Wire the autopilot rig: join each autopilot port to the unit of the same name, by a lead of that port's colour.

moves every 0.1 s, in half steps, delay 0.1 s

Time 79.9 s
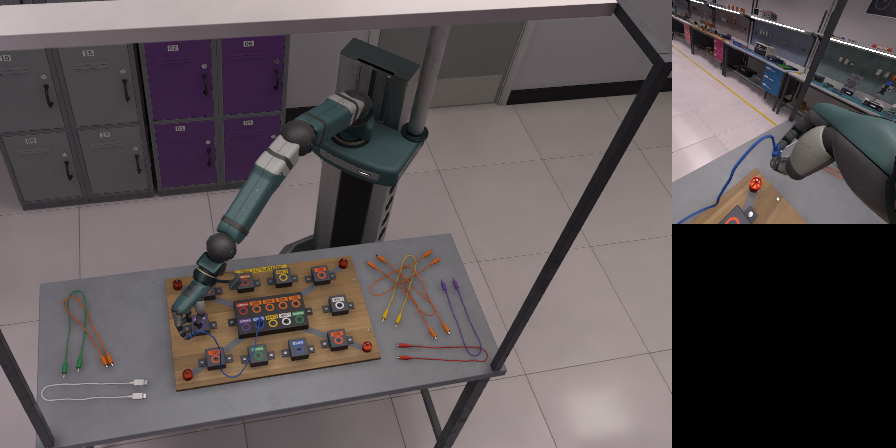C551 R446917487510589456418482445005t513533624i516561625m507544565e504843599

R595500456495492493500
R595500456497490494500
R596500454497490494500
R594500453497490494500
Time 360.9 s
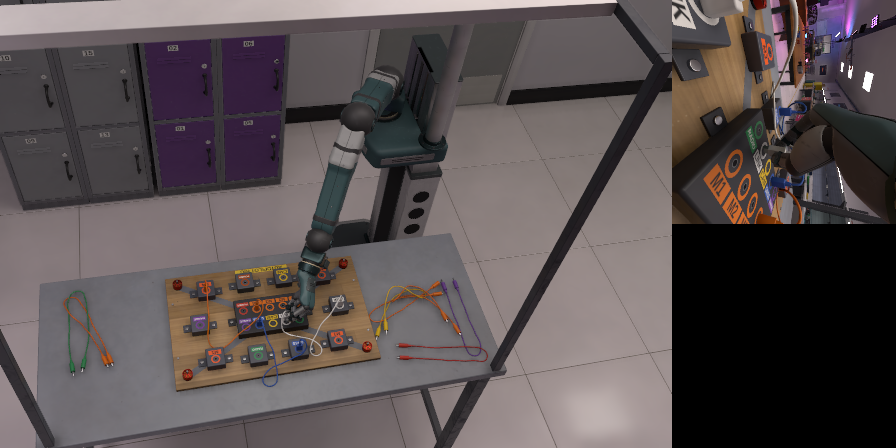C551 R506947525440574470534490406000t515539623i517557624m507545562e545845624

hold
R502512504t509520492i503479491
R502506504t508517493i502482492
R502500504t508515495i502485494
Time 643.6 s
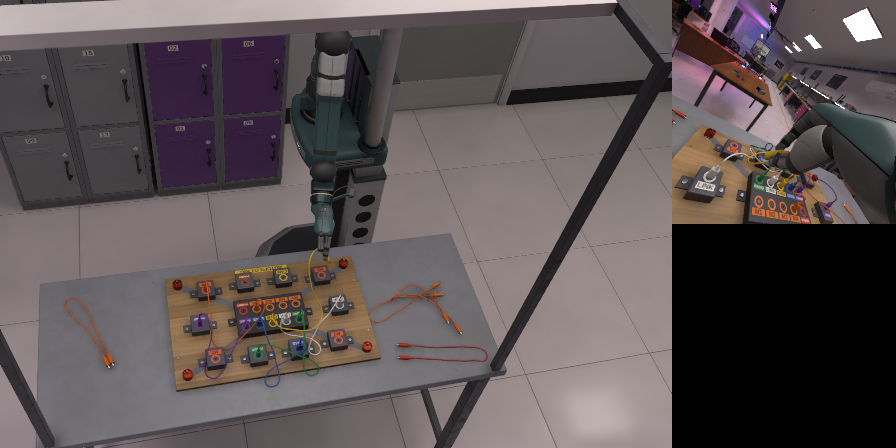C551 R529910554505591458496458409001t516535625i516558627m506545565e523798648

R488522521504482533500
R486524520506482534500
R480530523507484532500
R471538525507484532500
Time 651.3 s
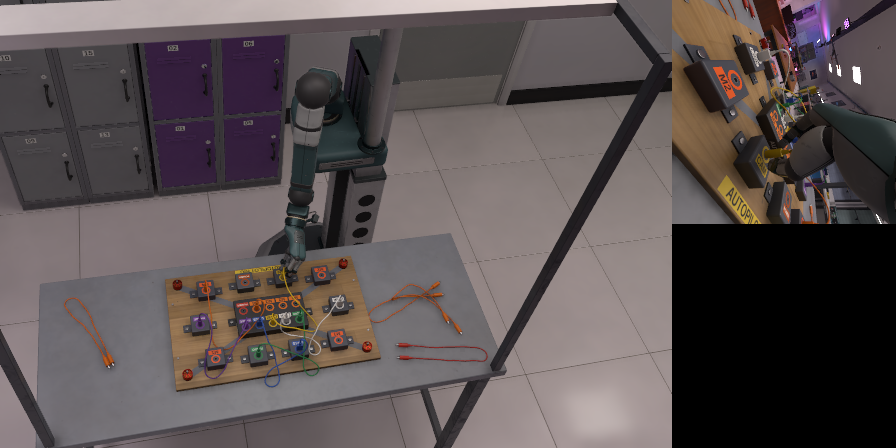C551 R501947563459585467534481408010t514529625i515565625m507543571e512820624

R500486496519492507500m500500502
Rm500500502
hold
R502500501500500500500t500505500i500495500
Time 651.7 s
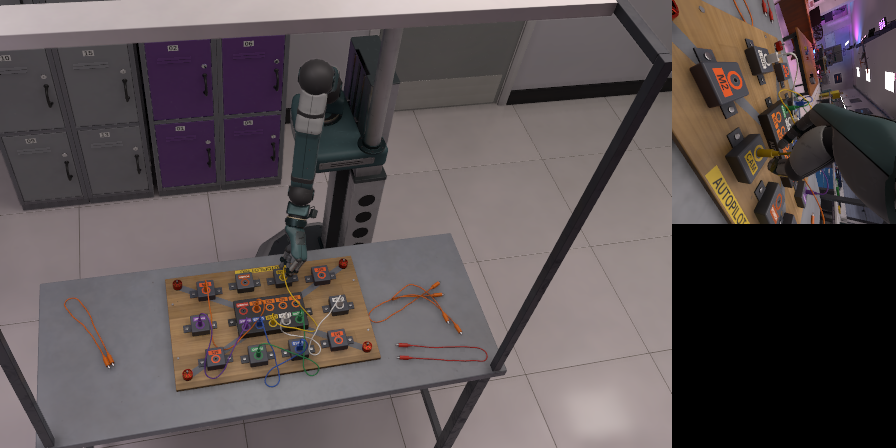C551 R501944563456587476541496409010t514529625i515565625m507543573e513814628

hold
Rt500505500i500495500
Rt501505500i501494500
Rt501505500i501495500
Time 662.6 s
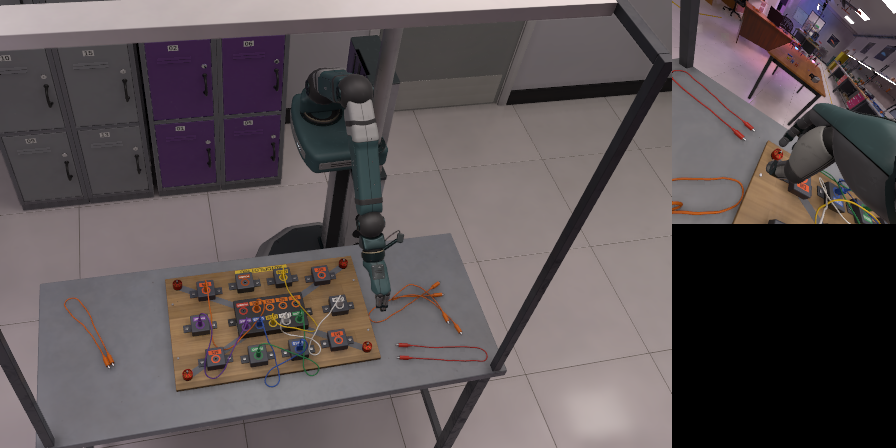C551 R573930528514599496512494401016t515525624i515569625m507543574e541823623

R572566461507514483500
R557578466505512487500
R535580479503508490500
R517576491
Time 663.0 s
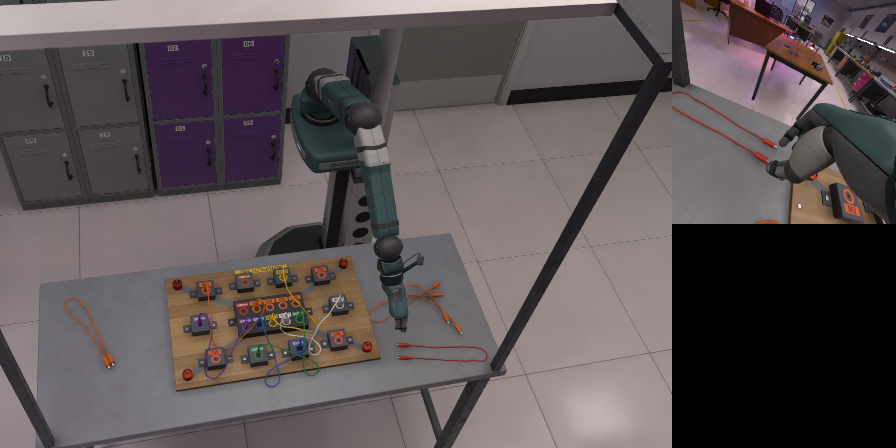C551 R589942520526597500501500400016t515525624i515569625m507543574e548840616

R504558498
R500538500
hold
R499504502
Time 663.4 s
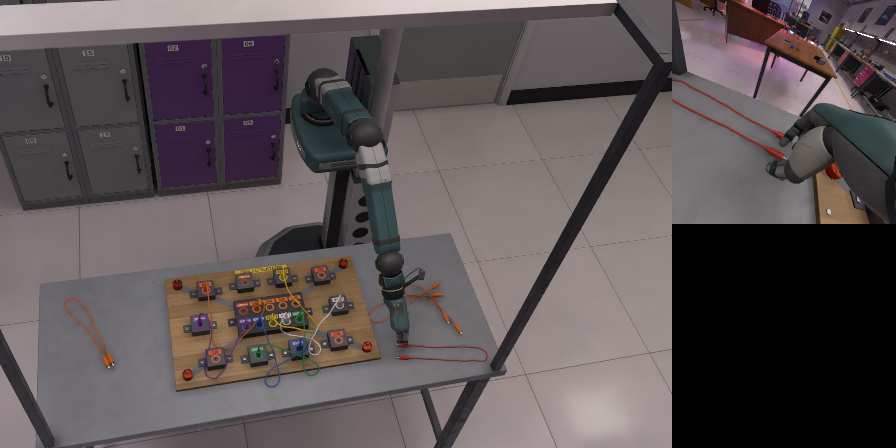C551 R592955519527596500500500400016t515525624i515569625m507543574e550850612

hold
hold
R500506484500496504500t500502500i500497500
R501514470500494507500t500505499m499500499
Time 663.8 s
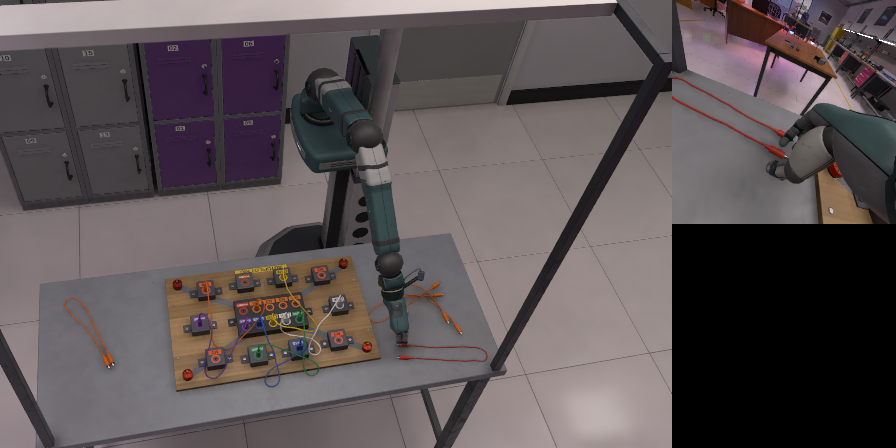C551 R592955519528596500500500400016t515525624i515569625m507543574e550850612

R501522478500496504500t500506500m499500500
R501520491499498502500i500496500
R499514497
R498508499i500496500
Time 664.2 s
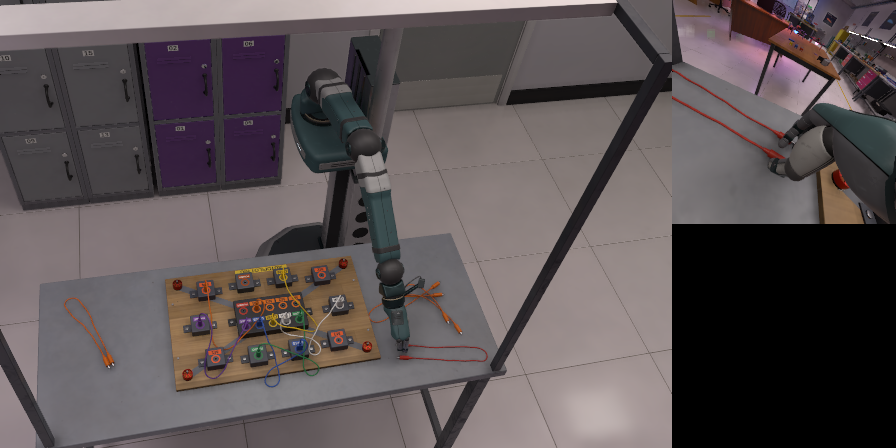C551 R592959515524597501503500400009t515530624i515566625m506543574e550857611

R500506500t500503499
R500506500t501508498i501494498m500500498
Rt500502500i500499500m501500500
Rt500505499i500495499m500500498
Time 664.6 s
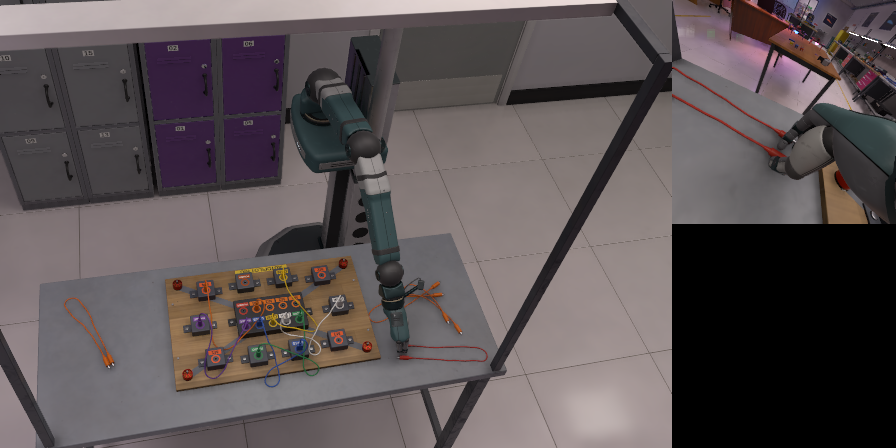C551 R592960514524597501503500400004t515533624i516561625m506543574e550859610

Rt500506498i501493498m500500497
Rt500508497i501492497
Rm500500497
Rt500508498i501493498m500500497
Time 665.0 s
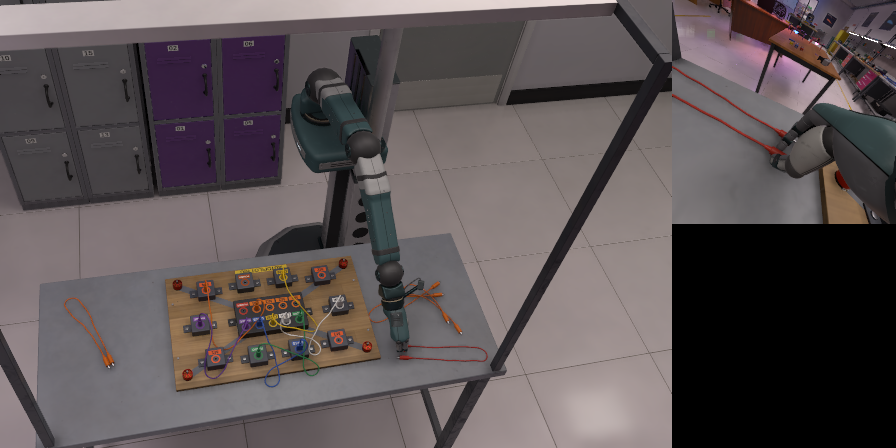C551 R592960514524597501503500400000t516536623i516558624m506543571e550859610

Rm500500497
Rm500500497
Ri501492498m500500497
R499498502
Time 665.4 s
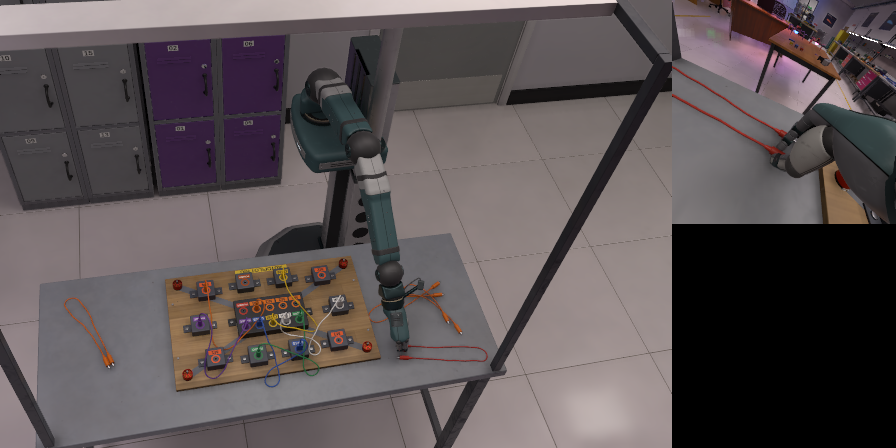C551 R592960514524597501503500400000t516537623i516558624m506544568e550859610

R498482503t500509497m500500497
R493466508
R477466524500502500500
R460484544500504500500t501509497i501491497m500501498
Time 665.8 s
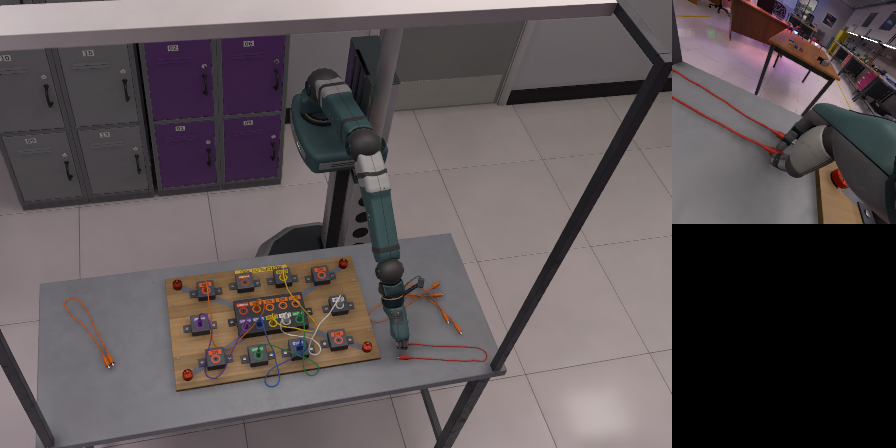C551 R591957515524597501503500400000t515537623i516558625m506544564e550855611

R456502548500504500500
R465514540
R480524523502502501500
R491526507
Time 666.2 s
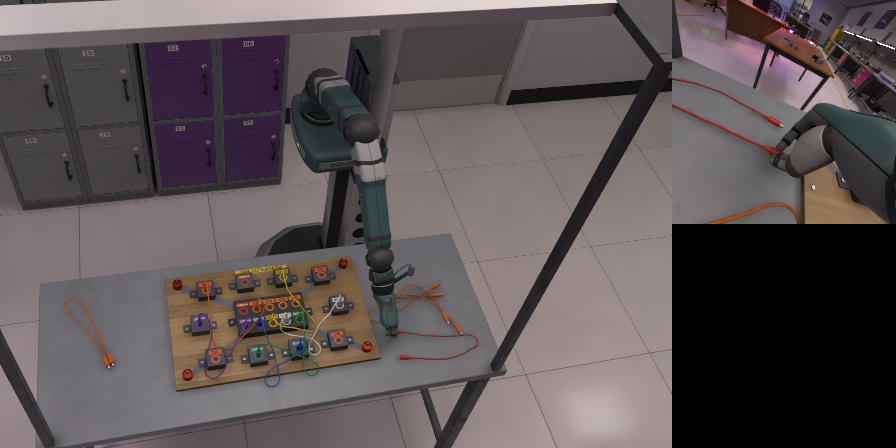C551 R583956524524597500500499400000t515537623i516558625m506545562e547845613

R497518501
R500508500
hold
hold
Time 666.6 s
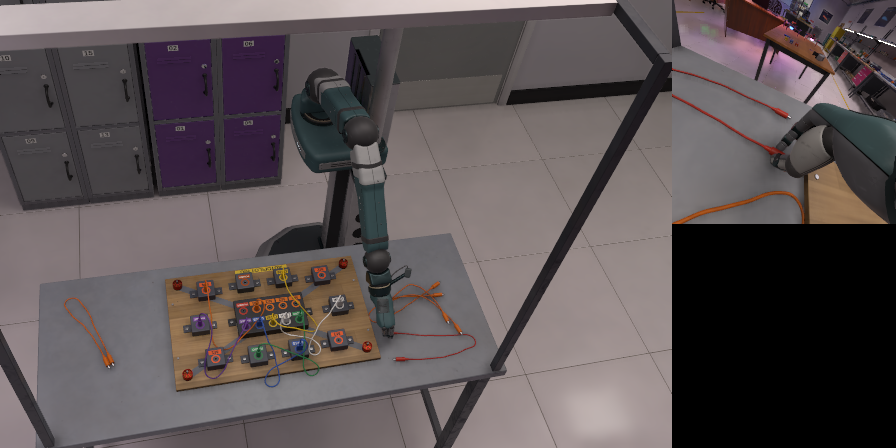C551 R582960525524597500500500400000t515537623i516558625m506545562e547847612

Rt502507498i501493498
R501498498500494504500t502506499i501495499
R504498493498482515500t501503499i500498499m500500501
R506498490497472521500t501503500m500500502
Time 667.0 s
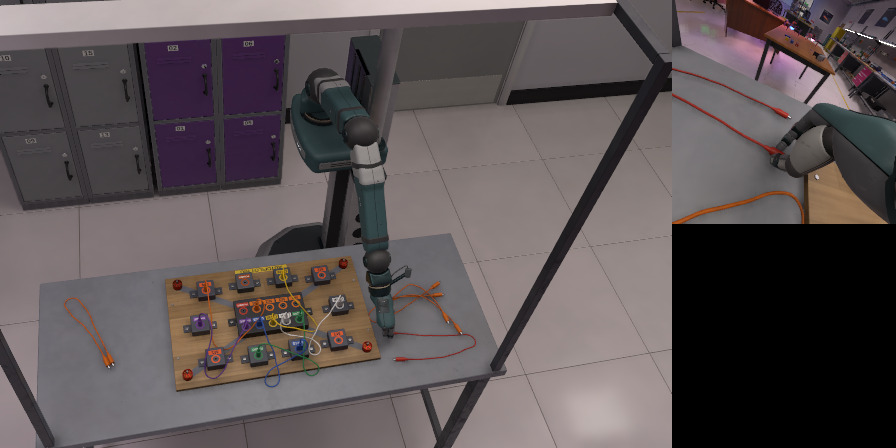C551 R582960525523597501501500400000t516537623i516558625m506545562e547847612

R507498488496468523500i500497499m500500503
R506498490496468523500
R506498490494468522500
R508500491492468521500
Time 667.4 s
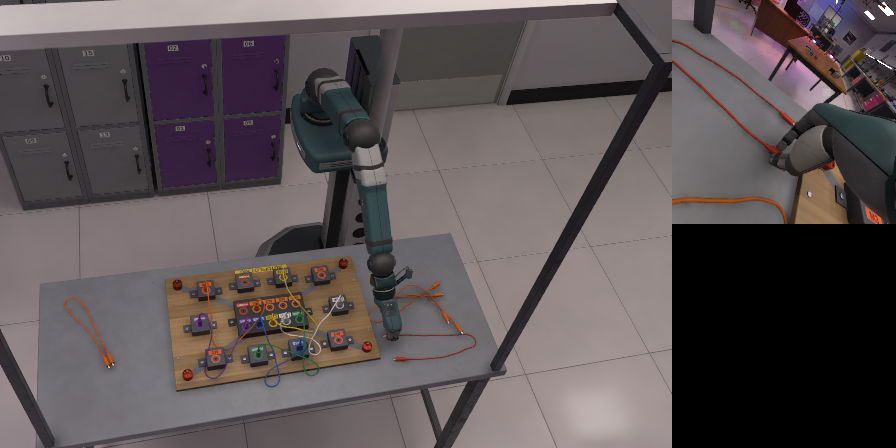C551 R583960522507600501523500403000t516536624i516559625m506545565e548850612

R510500492491468520500t500504499i501495499
R510500492488468521500
R509500493488468521500
R509500493486470520500
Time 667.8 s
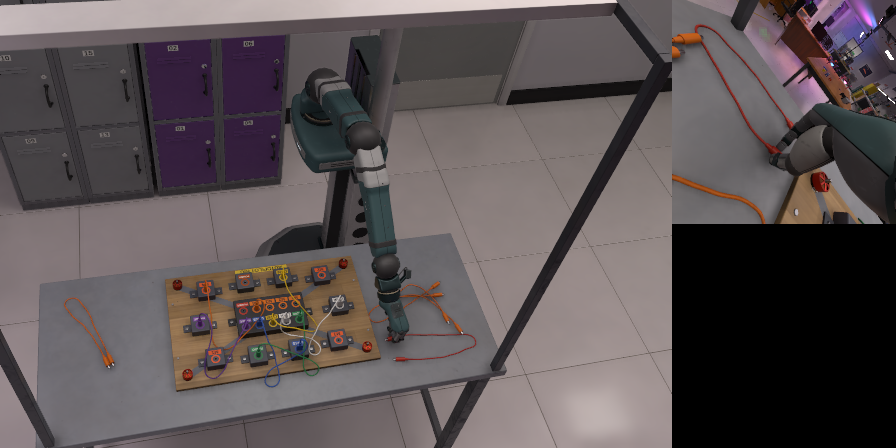C551 R584960520492599494545498411000t516536624i516559625m506545565e549852612

R509502496484470519500
R509502496484470519500
R509502496483472518500t500505498
R509502496480472518500
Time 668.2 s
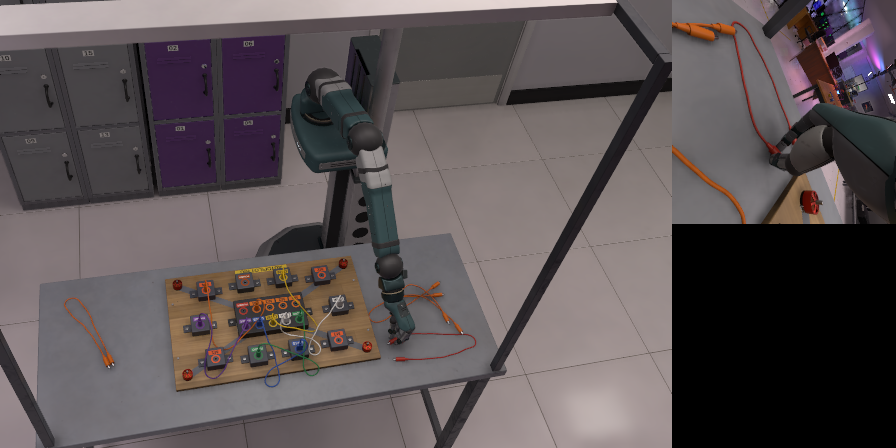C551 R585960518480596480564497423000t516536624i516558625m506545565e551853612

R510504499478472517500
R509504501477474516500t501506498i501494498
R509506501475476515500t501508498i501493498m500500499
R506508501472476516500t501508498i501492497m500500498
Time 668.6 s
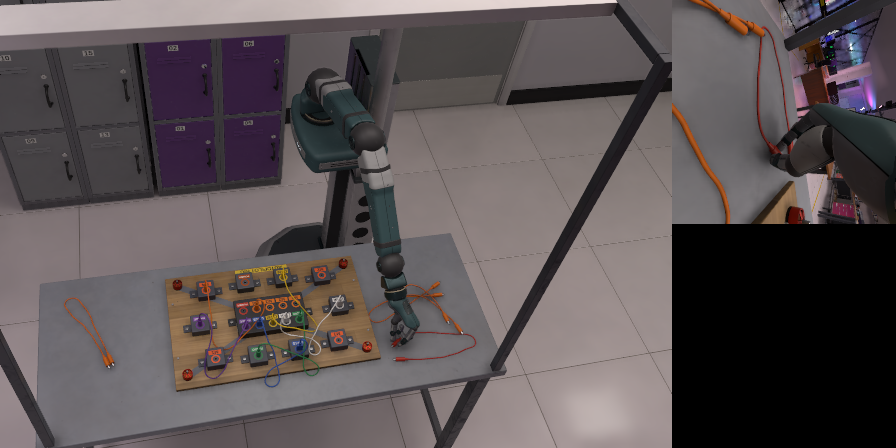C551 R587960517474589461578496438000t516537624i516558625m506545565e552853613

R506508501470478515500t501510497i501491497
R506510501470480515500t502511497i501490497
R506512501469482514500m500500499
R505514503467482513500
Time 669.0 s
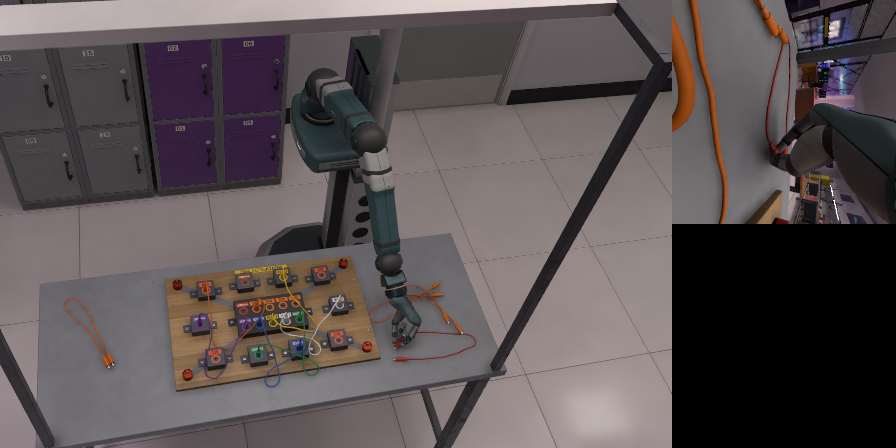C551 R589960516473575440588494453000t515537624i516558625m507545564e554854613

R507514504467484513500
R505514503475488511500
R502512501487494506500
hold
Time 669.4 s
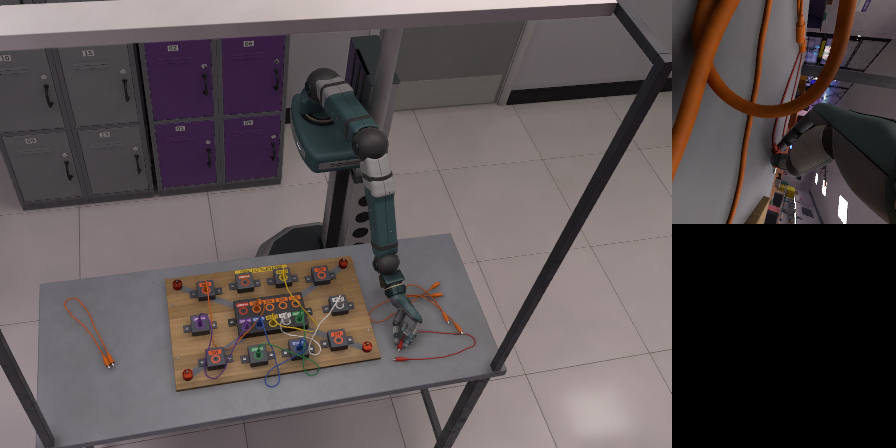C551 R590960516475557422593493465000t513537624i516558625m507545563e555858613

Rt506511496i502490496
hold
Rt503505498i501495498
Rt499500500i500500501
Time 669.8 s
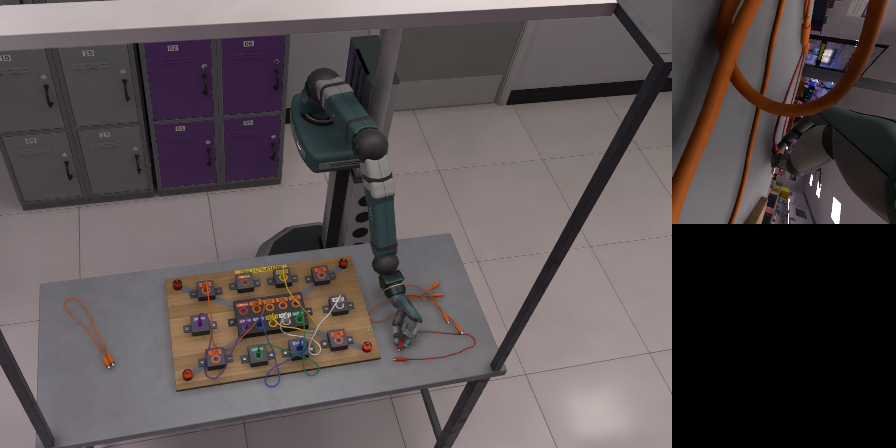C551 R590960516475555420594493465000t514537624i516558625m507545563e555858613

Rt499498500i499502500
Rt500496500i499504500
hold
hold
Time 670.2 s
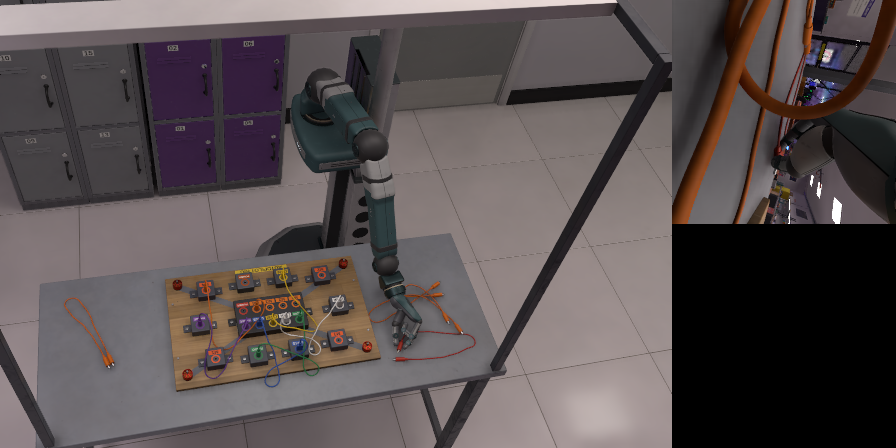C551 R590961516475555421594493465003t512534624i516560625m507545563e555859612

Ri500502500
hold
Rt501499501
hold
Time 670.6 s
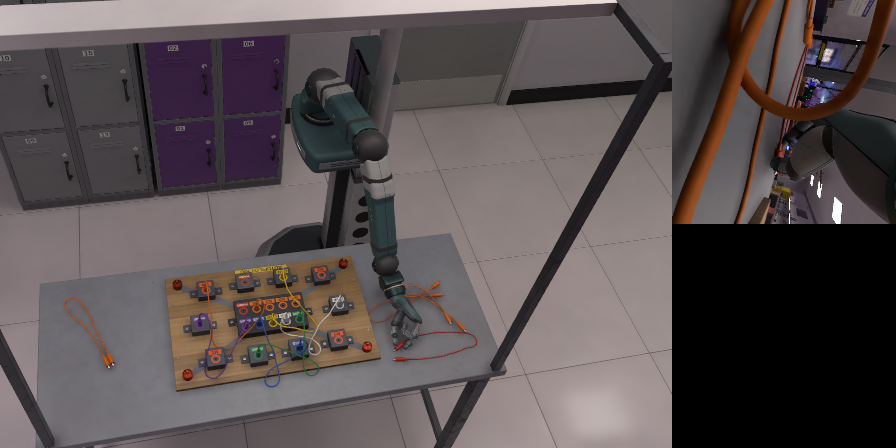C551 R590961516475556421594493465006t513533623i515563625m507545563e555859612

hold
Rt503504500i500496500m500499511
hold
Rt502505500i500495500
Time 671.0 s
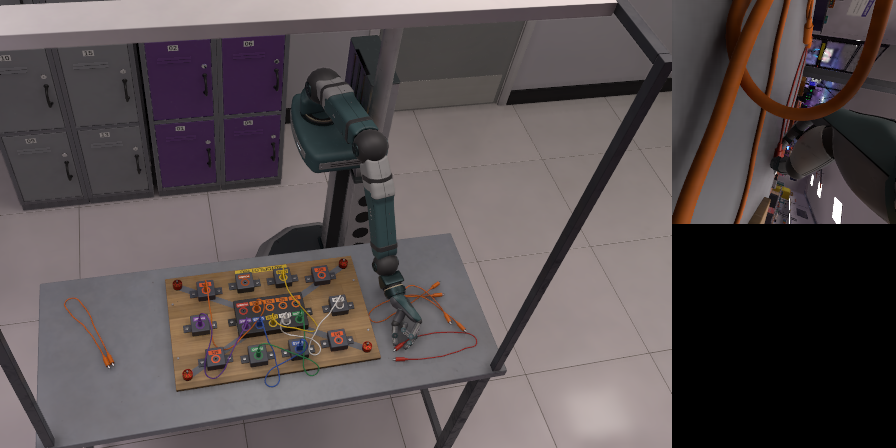C551 R590961516475556421594493465005t513533624i515563625m507544565e555859612

R500502500t502502499i500498499
Rt503506498i501494498m500500499
Rt504510496i502490496m500500497
Rt504512497i502489497
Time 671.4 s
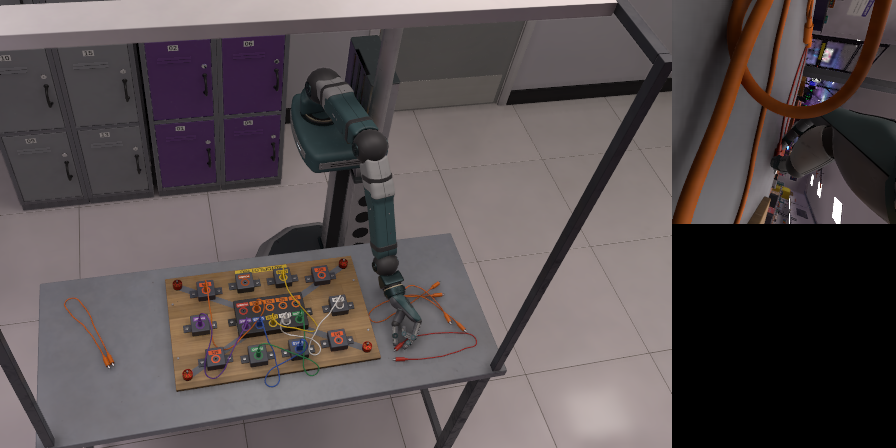C551 R590961516475556421593493465003t513534624i515561625m507544574e555859612

Rt503511497m500500497
Ri501491497m500500497
Ri501490497m500500497
Rt503511497m500500497
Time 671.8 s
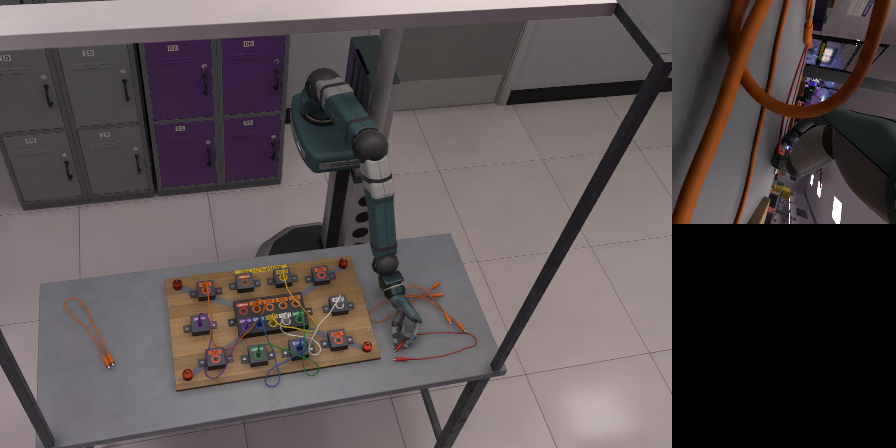C551 R590961516475556421593493465001t513536624i516559625m507544570e555859612

R497490501t503512496i502489496m500500497
R496468500499500502500t503513496m500500497
R487438495494498506500t502511497i501491497m500500497
R474418494489498510500t502507498i501495499m500500497
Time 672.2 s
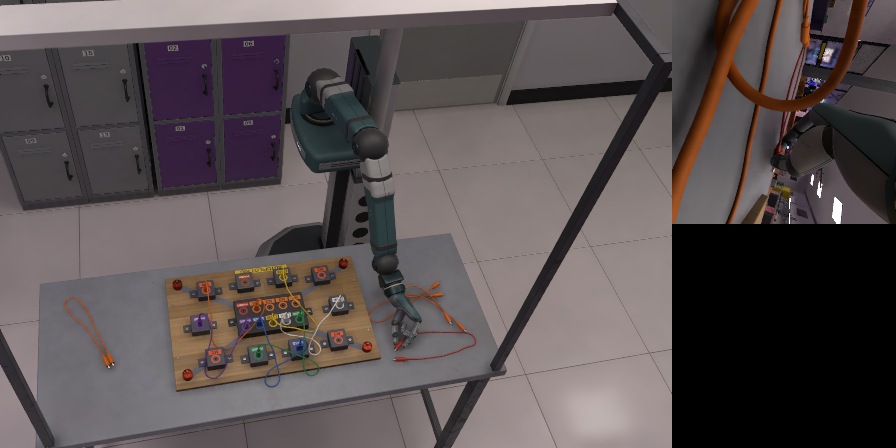C551 R589959516475555421594493465000t514536624i516558625m507544566e555856613

R465408493483498513500t501506498i500497499m500501498
R463404492480498514500m500501500
R469406493476496514500t501507498i501495498
R477406496469496514500t501506499i501495499
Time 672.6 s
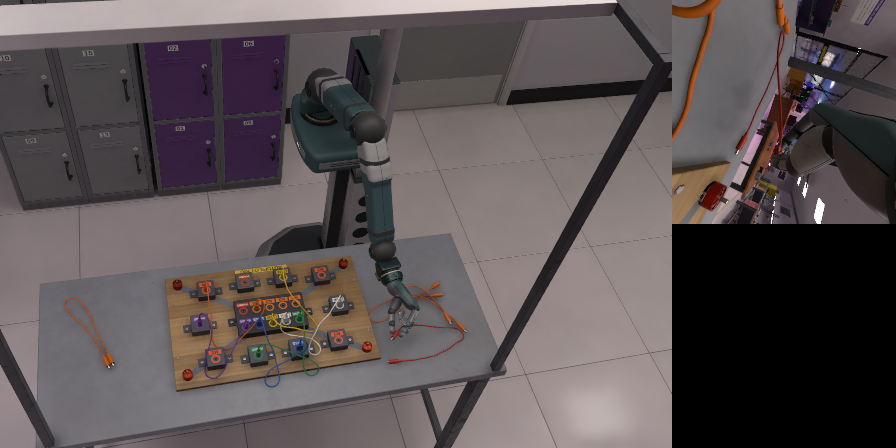C551 R583940515472544415595498467001t514536624i516559625m507545563e551843615

R484412500467496513500i501494499
R487416502465496512500t501507498
R492420502463498511500t501506498i500495498
R493422500462498513500t501506498
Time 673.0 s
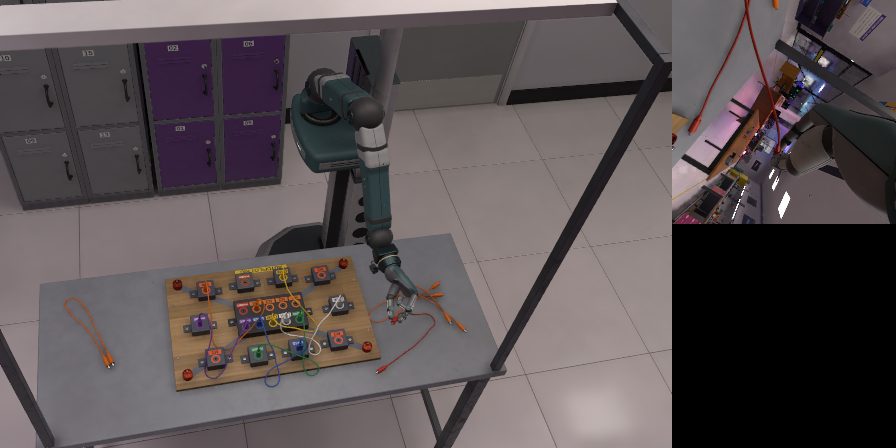C551 R580920514472521406596499471001t514536624i516559625m507545564e549834619

R496422500462500513500t501507498i501493498
R496422500463500511500t501505499i501495499
R496420500463502511500t501507498i501494499
R496418500463504511500t501506499i501496499
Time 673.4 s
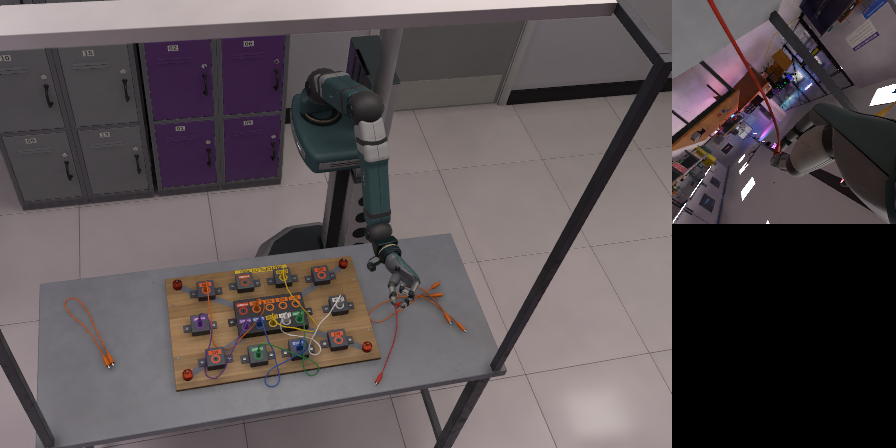C551 R579903514472493404596500472001t514536624i516559625m507545564e548830621

R497414498466504510500t501506498
R498406499471504511500m500499501
R498398499477504507500
R498398499484502504500
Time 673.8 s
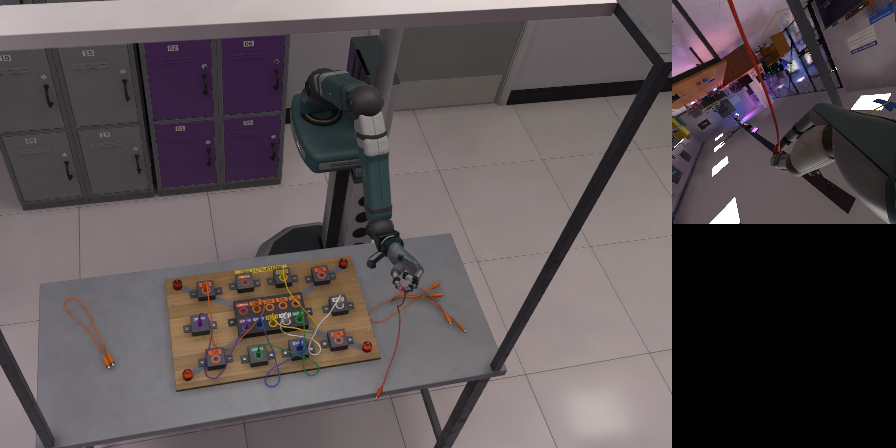C551 R578883514471468410595500469001t514536624i516559625m507545564e547826623

R498396499492502502500
R500396500
R499394502
R499394502
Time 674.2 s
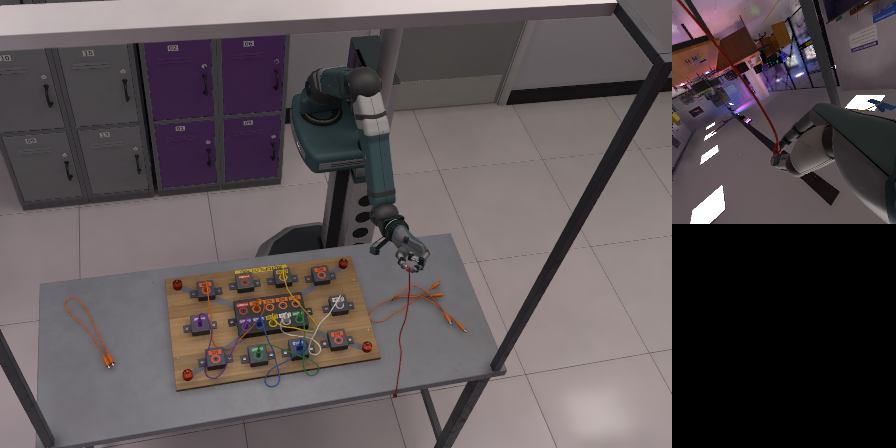C551 R578861514470461413595500468000t514536624i516559625m507544565e544816630

R500396500
R500396500
R500394500
R499394502
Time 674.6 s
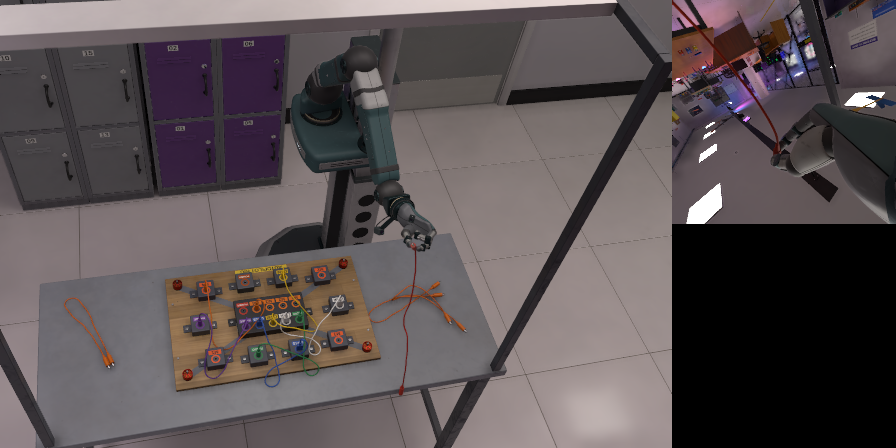C551 R578839514470461413595500468000t514536624i516559625m507544565e541807639

R499396502
R502394501
R502396501
R501400503
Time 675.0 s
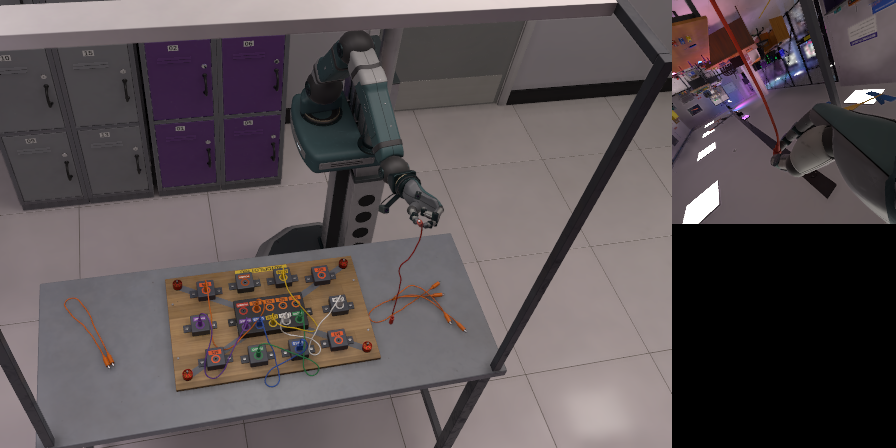C551 R578817514470461413595500468000t514536624i516559625m507544565e538801647

R499416502
R500440500
R500468500
R502488501
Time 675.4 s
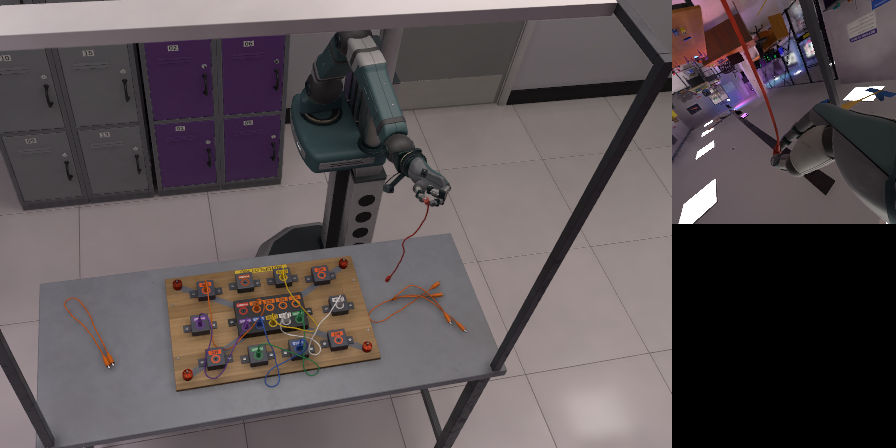C551 R578800514470461413595500468000t514536624i516559625m507544565e536798651

hold
hold
R500500500
hold
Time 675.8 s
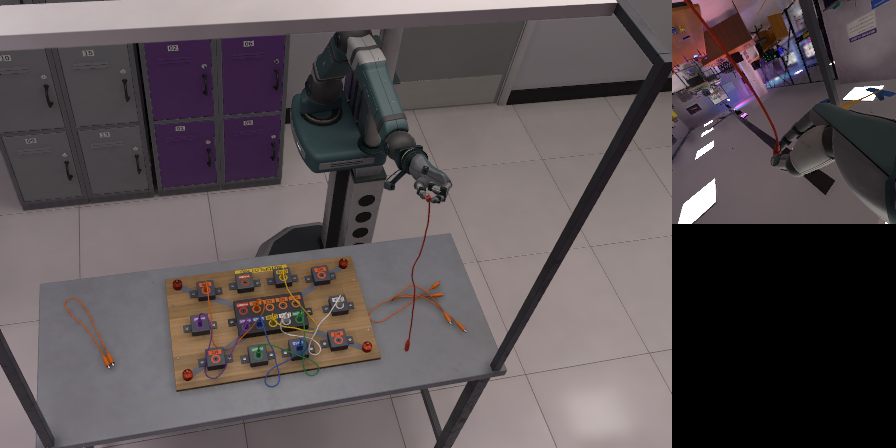C551 R578798514470461413595500468000t514536624i516559625m507544565e536798652

hold
hold
hold
hold
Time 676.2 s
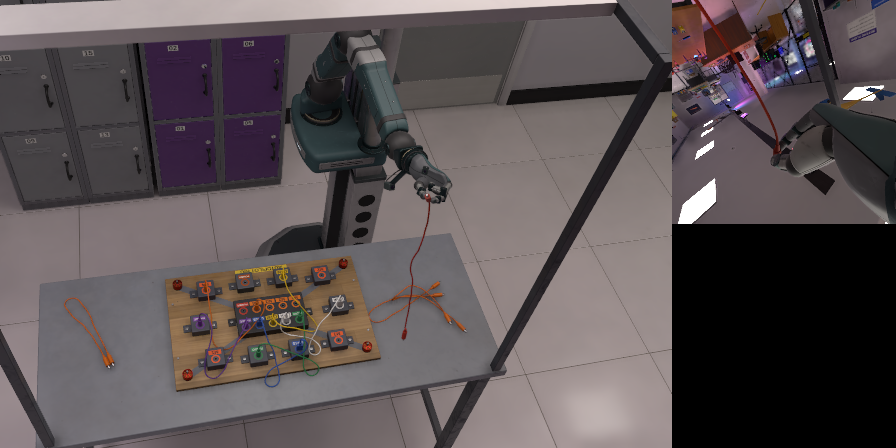C551 R578798514470461413595500468000t514536624i516559625m507544565e536798652

hold
Rt500505499i500495498
hold
hold
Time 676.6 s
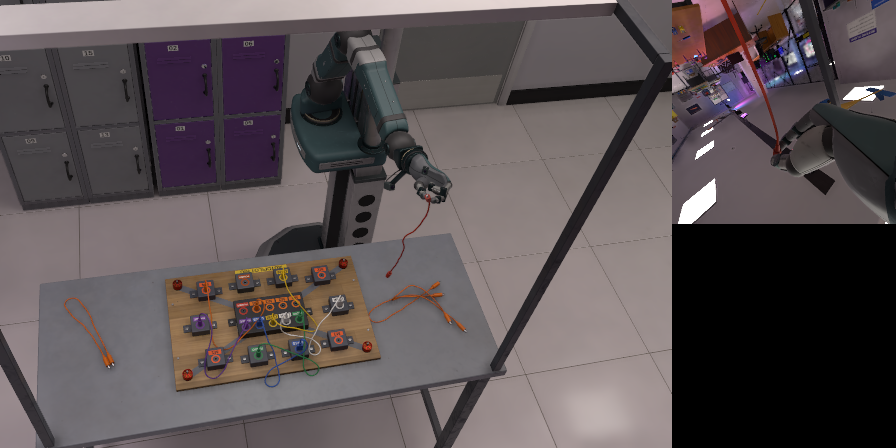C551 R578798514470461413595500468000t514536624i516559625m507544565e536798652

hold
hold
hold
hold
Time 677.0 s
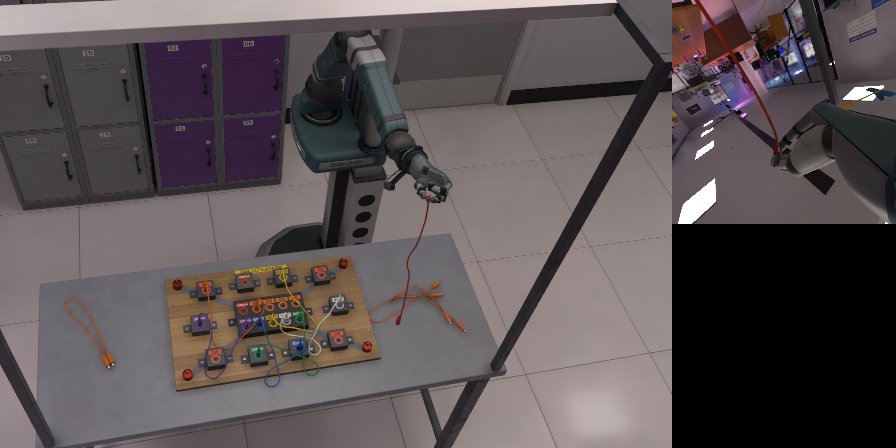C551 R578798514470461413595500468001t513536624i516559625m507544565e536798652

hold
hold
hold
hold
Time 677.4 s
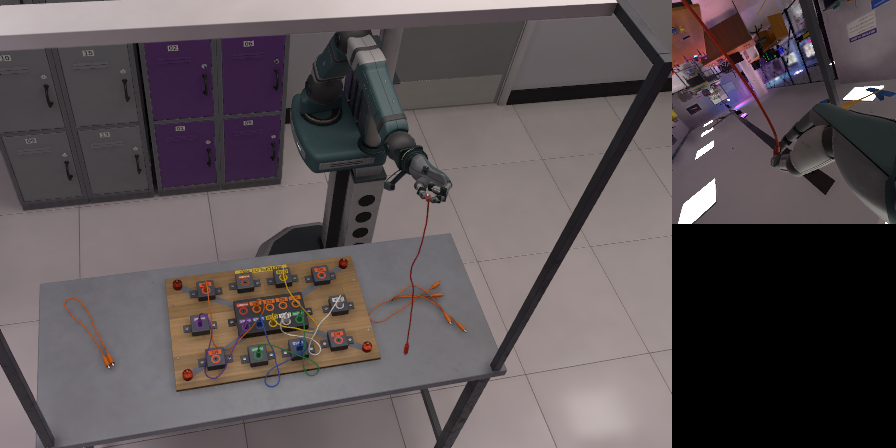C551 R578798514470461413595500468001t513536624i516559625m507544565e536798652

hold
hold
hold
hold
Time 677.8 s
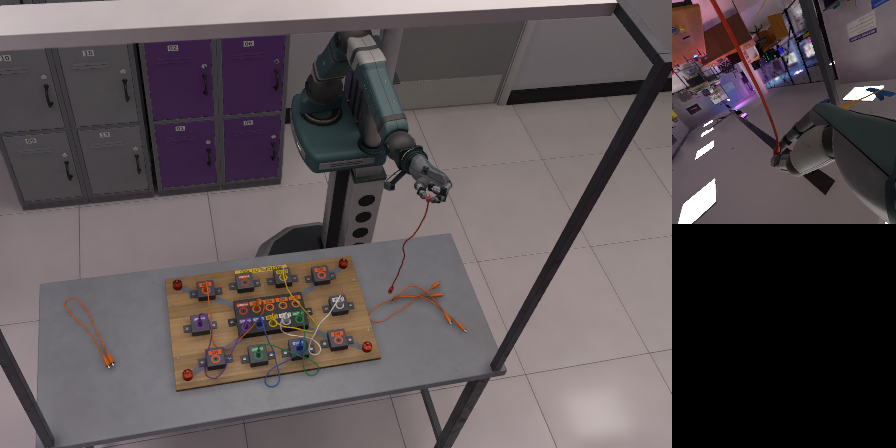C551 R578798514470461413595500468001t513536624i516559625m507544565e536798652

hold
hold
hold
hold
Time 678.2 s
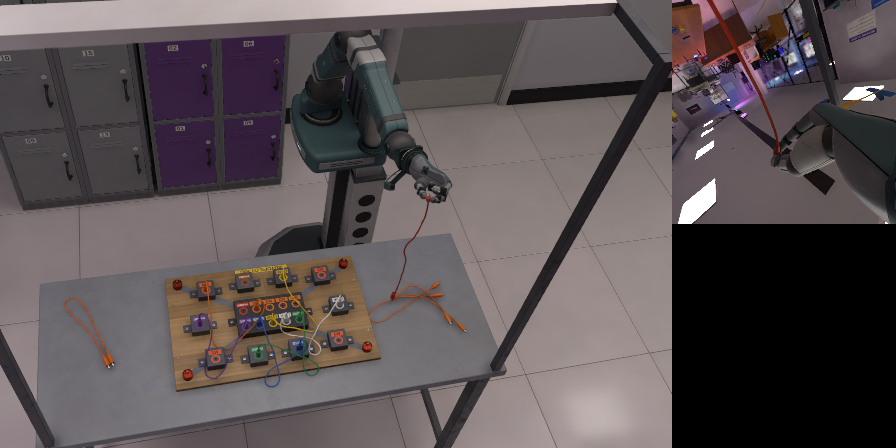C551 R578798514470461413595500468001t513536624i516559625m507544565e536798652

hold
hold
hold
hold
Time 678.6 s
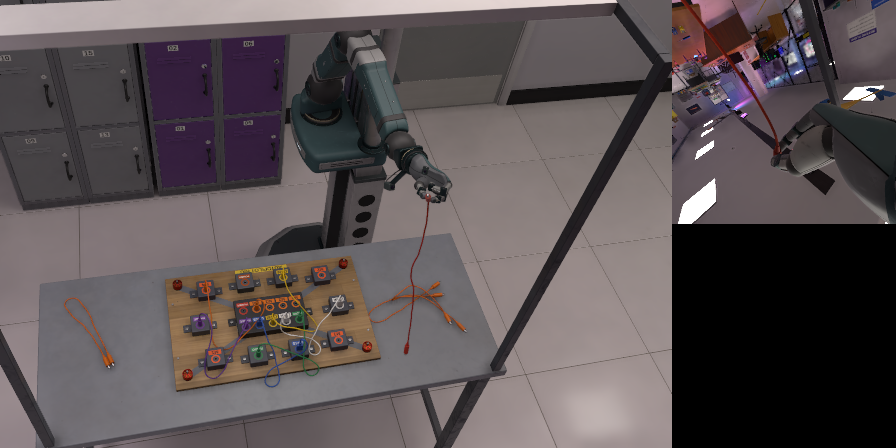C551 R578798514470461413595500468001t513536624i516559625m507544565e536798652

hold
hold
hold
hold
